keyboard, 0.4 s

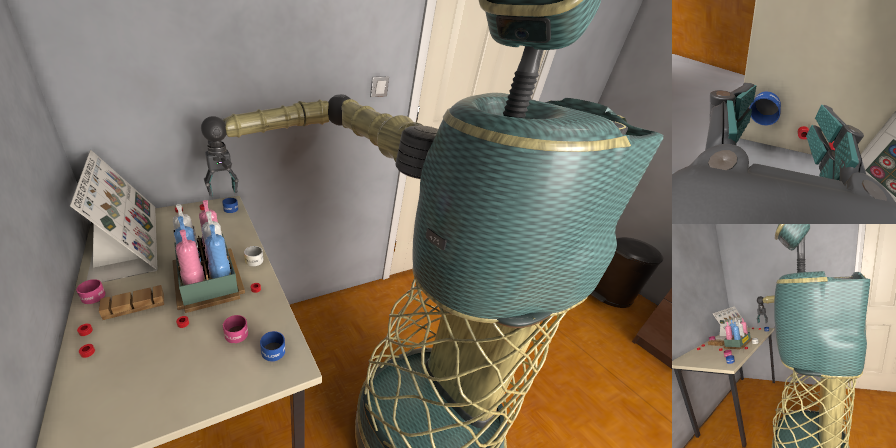R -406 619 1195, 0 100 -1, -91 0 -41, 78. Base. Camera 737, 3 54 84, 100 -5 0

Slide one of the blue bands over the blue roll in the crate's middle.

> d3 f37 w44
